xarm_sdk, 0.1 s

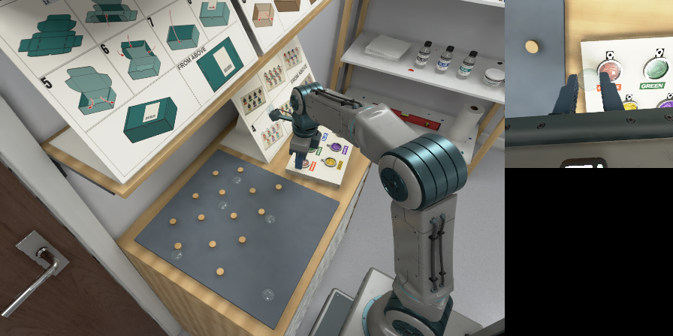R 468 -216 64, 0 1 -100, 21 -98 -1, 27. Base. Camera 219 368 763, 38 -53 -76, -83 -56 -4
arm.set_servo_cartesian([468.1, -215.9, 64.0, -179.5, -0.1, 12.1])
arm.set_gripper_position(212)
base.move(0.0, 0.0, 0.0)

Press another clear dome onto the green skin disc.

arm.set_servo_cartesian([475.7, -268.3, 64.7, -179.8, -0.1, 12.0])
arm.set_gripper_position(137)
